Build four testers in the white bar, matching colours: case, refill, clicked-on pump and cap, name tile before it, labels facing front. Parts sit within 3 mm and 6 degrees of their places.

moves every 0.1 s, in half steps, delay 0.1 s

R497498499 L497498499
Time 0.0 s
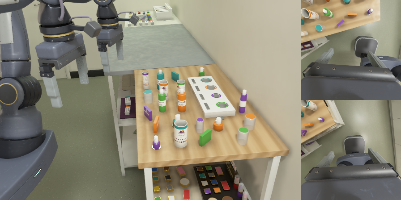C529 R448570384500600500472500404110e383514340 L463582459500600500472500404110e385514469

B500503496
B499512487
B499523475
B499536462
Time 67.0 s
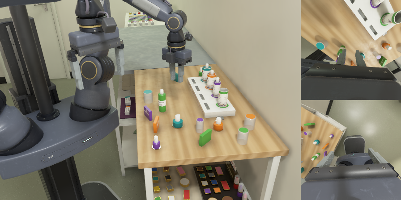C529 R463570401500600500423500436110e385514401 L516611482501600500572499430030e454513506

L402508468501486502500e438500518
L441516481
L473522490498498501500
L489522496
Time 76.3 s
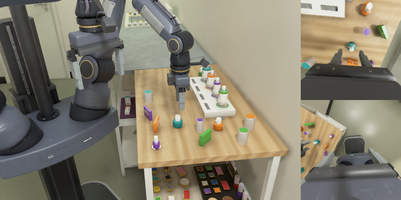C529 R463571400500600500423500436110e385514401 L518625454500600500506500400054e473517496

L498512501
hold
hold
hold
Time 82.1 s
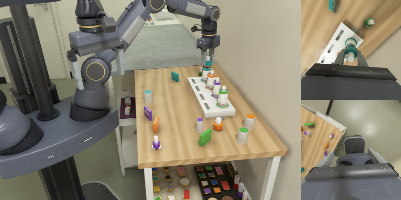C529 R463570401500600500423500436110e385514401 L561617541500600500581500559037e497534502

L497520499
L496524500
L497530499
L496530500
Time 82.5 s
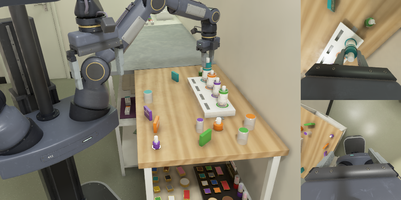C529 R463570400500600500423500436110e385514401 L561619541501600500581499559037e498535503

hold
L496516500
L496500500
L496486500
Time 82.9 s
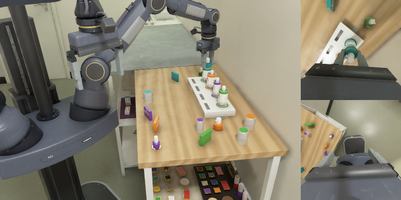C529 R463571400500600500423500436110e385514401 L561620541501600500581499559038e498535503

L496476500
L497478499
L497488499
hold
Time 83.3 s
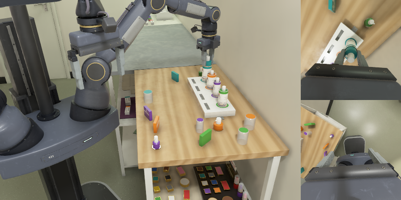C529 R463570401500600500423500436110e385514401 L561617541500600500581500559037e497534502

hold
hold
L496508502
L496518502500500500514
L496514500
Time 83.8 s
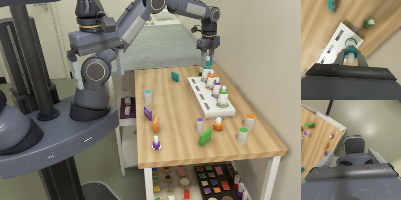C529 R463570401500600500423500436110e384514401 L561618541500600500581500559037e498534502

L497504499
hold
L498496501
L498486501
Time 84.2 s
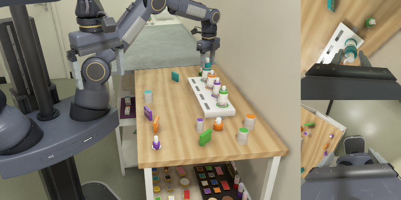C529 R463570401500600500423500436110e384514401 L561620541500600500581500559051e498535502

L496470502
L496440500
L497418497
L497426488500502500500
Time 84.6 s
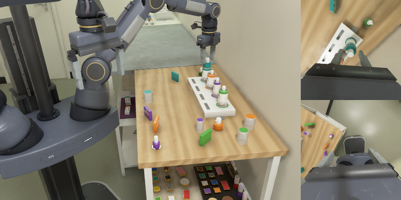C529 R463570401500600500423500436110e385514401 L561611541500600500581500559051e497533502

L496454471500504500500
L491480434500510500500
L488492393500514500500e462466480
L485496368500518500500
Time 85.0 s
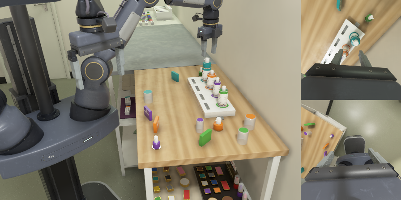C529 R463571401500600500423500436110e385514401 L560603527500600500584500554051e489526499

L486496359500518500500
L487498356500518500500
L486500355498520501500
L485498357498520501500
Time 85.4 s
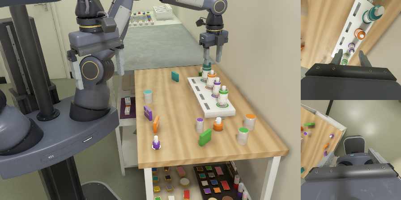C529 R463571400500600500423500436110e385514401 L558603501500600500590500544051e484522495

L485502357500518500500
L486518359500518500500
L485540353498520501500
L487564363500518500500
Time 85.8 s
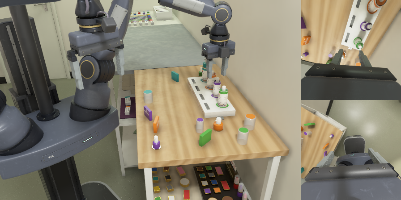C529 R463570401500600500423500436110e385514401 L556606471500600500595500530051e483521489

L487582376499516498500
L489588406497512499500
L492582444498508501500
L497556479
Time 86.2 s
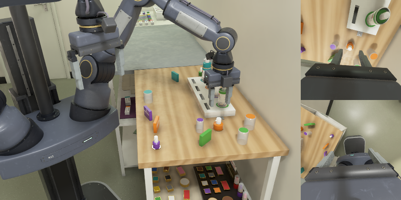C529 R463571400500600500423500436110e385514401 L554623448500600500598500520051e491526478

L497530495
L498510501499500498500
L496502502
hold
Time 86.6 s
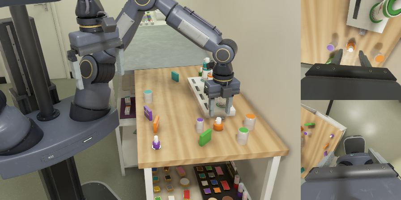C529 R463570401500600500423500436110e385514401 L554629446500600500598500519051e494529475

hold
hold
L497502499
L497510499
L497528499
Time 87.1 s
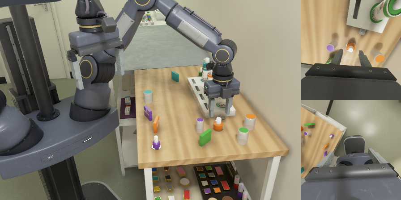C529 R463570401500600500423500436110e385514401 L554630446500600500598500519051e494529475

L498544501
L498552501
L496548502499500498460
L496532502499500498460
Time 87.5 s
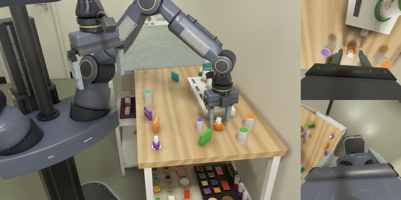C529 R463571401500600500423500436110e385514401 L554639446500600500598500519051e497532473

L498518501500500500460
L497506499
hold
L497498499500500500463
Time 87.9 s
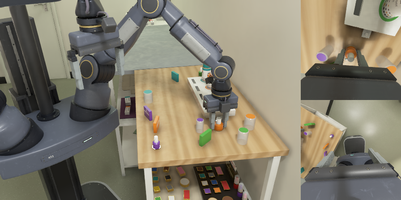C529 R463571401500600500423500436110e385514401 L554643446500600500598500519034e499534471

hold
hold
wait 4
L496484502e498496510
L496468502
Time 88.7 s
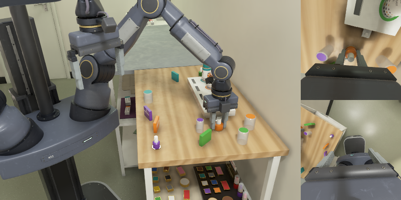C529 R463571401500600500423500436110e385514401 L554643446500600500598500519034e499534471

L499434507
L501400517499504498500
L503382554500510500500
L509382595500516500500
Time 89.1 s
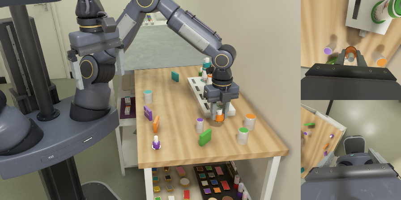C529 R463571400500600500423500436110e385514401 L554631447500600500598500518034e494529476

L514408626500522500500
L515442638501526502500
L515472643503526501500
L514490645502526499500
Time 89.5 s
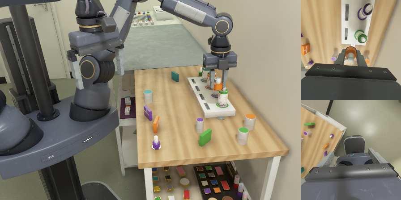C529 R463570401500600500423500436110e385514401 L558611475500600500600500501034e486523491

L513498644500526500500
L515500643500526500500
L516500634502524499500
L512498618502522499500
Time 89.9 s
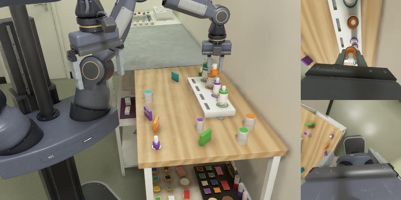C529 R463570401500600500423500436110e385514401 L561611502500600500599500484034e487524496

L506498581502514499500
L501500541500508500500
L498506514
L497510503
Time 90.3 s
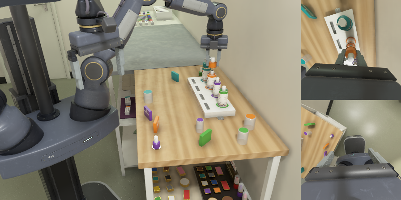C529 R463570401500600500423500436110e384514401 L563611520500600500596500473034e491528500

L497508499
hold
hold
hold
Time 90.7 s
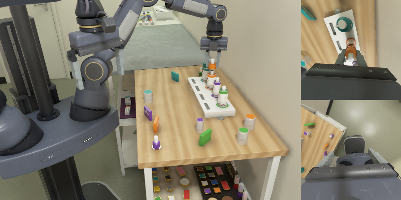C529 R463570401500600500423500436110e385514401 L563613520499600500596501473034e492528500

hold
L499502498
L499506498
L499510498
L498510501
L496508502
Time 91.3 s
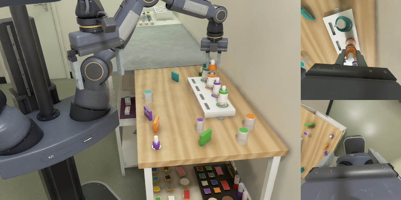C529 R463571401500600500423500436110e385514401 L563614520500600500596500473034e492529500

L496508500
L497508499
L497508499
hold
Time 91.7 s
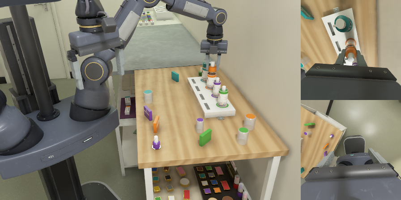C529 R463571401500600500423500436110e385514401 L563616520499600500596500473034e493529500

hold
hold
L498504501
L498514501
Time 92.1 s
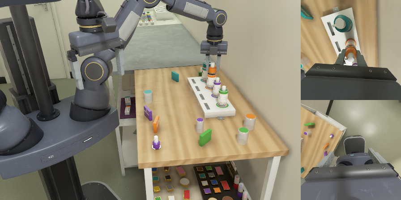C529 R463570401500600500423500436110e385514401 L563617520500600500596500473034e493529500

L498520501
L498520501
L498526501
L498532501
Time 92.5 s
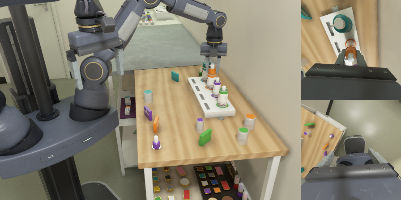C529 R463570400500600500423500436110e385514401 L563619520500600500596500473034e494530500

L498532501
L498530501500500500500
L498518501
L498504501
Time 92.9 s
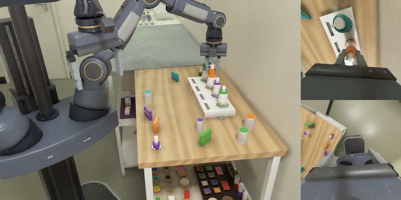C529 R462571400500600500423500436110e385514401 L563619520501600500596499473034e494530500

R501498502 L498492501
L497482499
L496480500
hold
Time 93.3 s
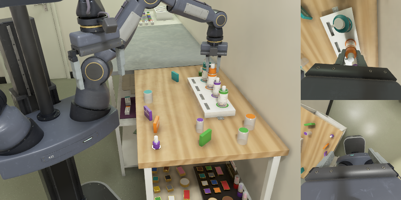C529 R463571401500600500423500436110e385515401 L563618520500600500596500473034e493530499

hold
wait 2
L497508499
L497516499500500500514
L498512501
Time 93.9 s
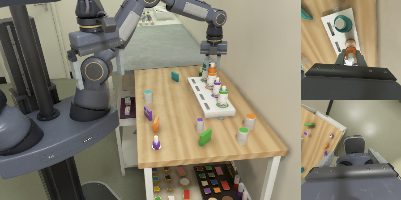C529 R463570401500600500423500436110e385514401 L563618520500600500596500473034e493529499

hold
hold
L497496499
L497486499
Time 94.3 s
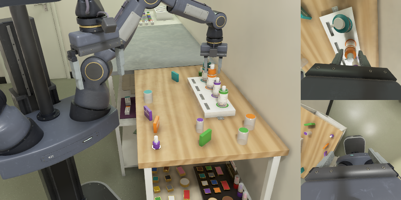C529 R463571401500600500423500436110e385514401 L563620520500600500596500473048e494530499

L497470499
L496440500
L493418494500502500493
L476426472500512500500
